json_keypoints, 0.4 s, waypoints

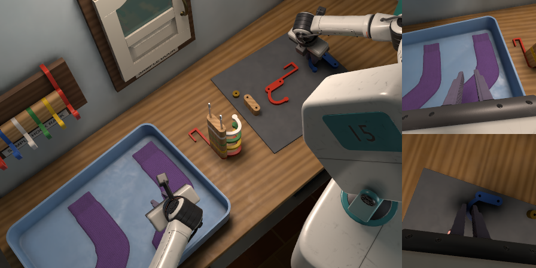R 445 -587 24, -6 -34 -94, -99 17 0, 15. L 518 148 146, 55 -15 -82, -26 -97 0, 27. Base. Camera 98 384 1331, 33 -34 -88, -81 -59 -8
{"right": {"points": [452.0, -547.0, 136.7, 462.6, -590.3, 23.9, 428.0, -584.4, 23.9]}, "left": {"points": [451.5, 165.9, 244.7, 512.0, 125.5, 146.4, 524.2, 170.9, 146.5]}, "base": [0.0, 0.0, 0.000]}

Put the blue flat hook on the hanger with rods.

{"right": {"points": [452.0, -546.3, 156.7, 455.3, -588.3, 43.9, 435.5, -585.1, 43.9]}, "base": [-0.1, 0.0, 0.000]}
